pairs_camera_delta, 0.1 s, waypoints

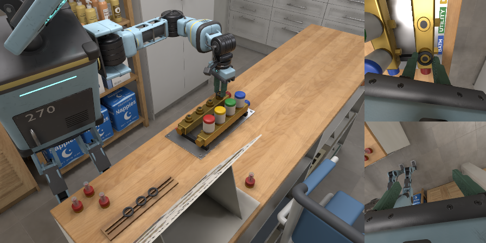R -634 92 567, 3 76 65, -80 41 -43, 110. L 155 -123 1167, 3 76 65, -53 -54 65, 31. Base. Camera 763, -3 -76 -65

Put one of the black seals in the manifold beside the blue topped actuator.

R: position x=+0 y=+0 z=+0 | L: position x=+0 y=+8 z=+7 grip=-31 | base forward=+0 left=-1 turn_left=+0.0
